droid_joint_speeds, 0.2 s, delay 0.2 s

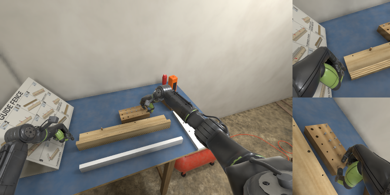R joints 47 31 -31 55 53 -56 -18, 646 -323 845, 0 0 -100, 95 32 0, 8, tips 18 31 106, 17 64 108, 6 44 74, -10 41 66, -21 39 60. L joints 43 14 -25 65 43 -68 18, 619 106 869, -17 -41 -90, -98 12 13, 0, tips 21 -44 80, 17 -47 124, 6 -44 75, -10 -40 66, -22 -38 59. Torso joints 467. Base. Camera 102 -40 1447, 69 -35 -63, -45 -89 0

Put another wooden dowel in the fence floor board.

[0.00, -0.02, 0.00, -0.08, 0.02, 0.05, -0.06, 0.91, 0.000, 0.000, 0.000, 0.000, 0.000, 0.000, 0.000, 0.000, 0.000, 0.000, 0.000, 0.000, 0.000, 0.000, 0.000, 0.00, 0.00, 0.00, 0.00, 0.00, 0.00, 0.00, 1.00, 0.000, 0.000, 0.000, 0.000, 0.000, 0.000, 0.000, 0.000, 0.000, 0.000, 0.000, 0.000, 0.000, 0.000, 0.000, 0.000, 0.000, 0.000, 0.00]
